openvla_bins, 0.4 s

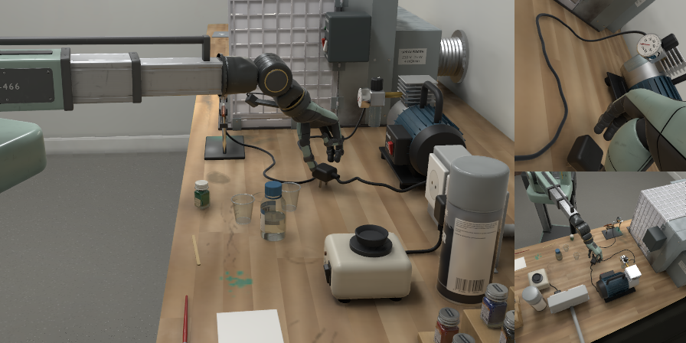R 141 -24 1343, 22 96 16, 71 -27 65, 53, tips 15 12 125, 24 80 125, 6 80 126, -10 40 66. Camera 1442, -1 -92 -39

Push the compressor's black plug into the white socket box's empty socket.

128 136 131 128 128 128 105 128 132 128 128 123 128 128 122 128 128 128 128
